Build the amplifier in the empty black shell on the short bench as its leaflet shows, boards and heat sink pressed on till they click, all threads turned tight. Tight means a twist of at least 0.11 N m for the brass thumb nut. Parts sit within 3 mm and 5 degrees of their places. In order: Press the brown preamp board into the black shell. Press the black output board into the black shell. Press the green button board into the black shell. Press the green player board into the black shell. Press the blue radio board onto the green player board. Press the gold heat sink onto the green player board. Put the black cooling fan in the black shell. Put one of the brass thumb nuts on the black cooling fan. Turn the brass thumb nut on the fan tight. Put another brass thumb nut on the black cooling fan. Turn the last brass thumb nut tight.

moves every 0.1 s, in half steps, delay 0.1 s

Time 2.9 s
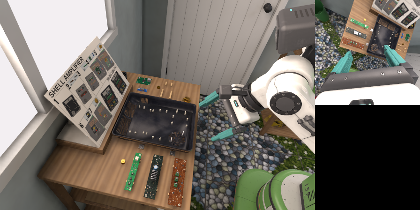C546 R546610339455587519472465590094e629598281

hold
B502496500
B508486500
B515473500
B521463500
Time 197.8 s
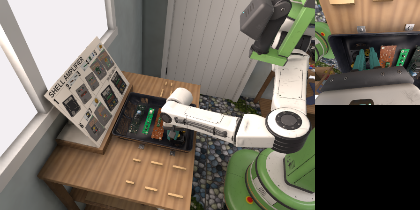C546 R531685375500600501401500512017e593600327

R500498500500538500500
R500498500500536500500
R500498500500536500500
R500498500500538500500e494486500
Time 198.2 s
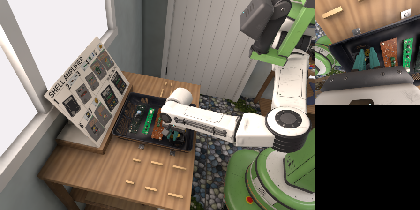C546 R531685375500600501408500538017e592599327

R500498500500538500500
R500498500500538500500
R500498500501538502500
R500498500501538502500
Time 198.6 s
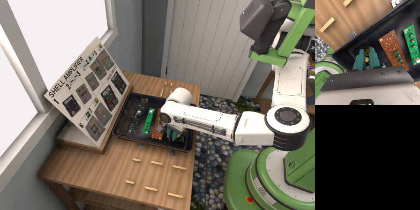C546 R531685375500600501422499562017e592597327

R500498500498536501500
R500498500498528501500
R500498500500518500500
R500498500500514500500
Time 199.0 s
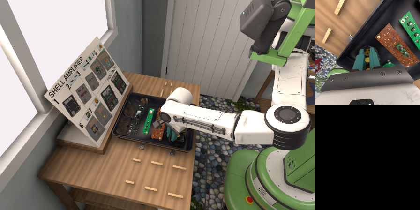C546 R531685375500600501436500577017e591596327

R500498500500514500500
R500498500500514500500
R500498500500512500500
R500498500501512502500e498492501
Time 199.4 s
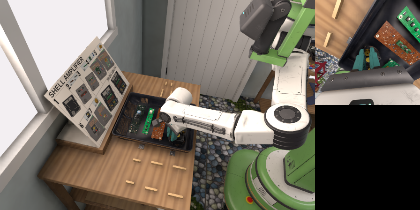C546 R531685375500600501443500582017e591596327

R500498500501514502500
R500498500500514500500
R500498500500514500500
R500498500500514500500
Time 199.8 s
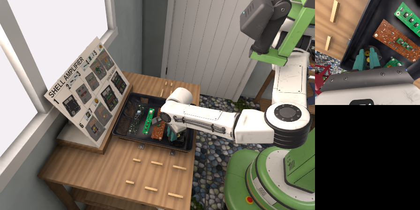C546 R531685375500600501451499587017e590595327

R500498500500514500500
R501498502500514500500
R501498502500514500500
R500500500500500500500
